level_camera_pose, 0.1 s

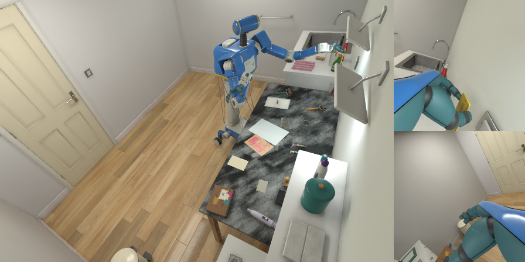R 126 942 1217, -3 30 -96, -99 10 6, 96, tips 15 -12 123, 21 106 124, 4 106 125. L 1113 980 1724, 83 46 -33, -37 -1 -93, 16, tips 15 -27 124, 16 -70 125, 6 -45 63. Base. Camera 2217, -12 70 70, 99 17 0
R532736554497530404401510506096t500500500i500500500m500500500 L778745681583546467463499407016t500500500i500500500m500500500 B500500500

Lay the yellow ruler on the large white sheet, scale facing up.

R532736554497529404401510506096 L771734682580547464458501409001t502480494i502521494m500501501
